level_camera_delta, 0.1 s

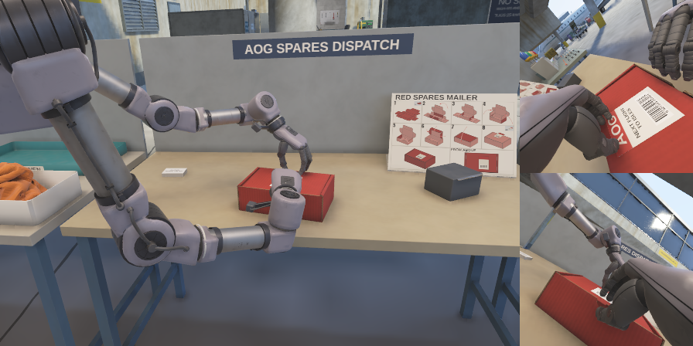R 30 428 940, -6 69 73, 11 -72 69, 19, tips 15 30 124, 22 63 125, 5 63 126, -12 64 122, -32 65 109. L 89 422 1095, 0 100 1, -92 0 38, 34, tips 15 -22 125, 23 -72 126, 5 -71 126, -13 -70 122, -33 -71 109. Base. Camera 520, -1 37 93, 100 4 0

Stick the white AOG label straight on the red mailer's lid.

R498517497491491490501t500500500i500500500m500500500r500501500l500500500 L495509501501500502498t499500500i499505499m500499501r500499500l500500500 B500500500
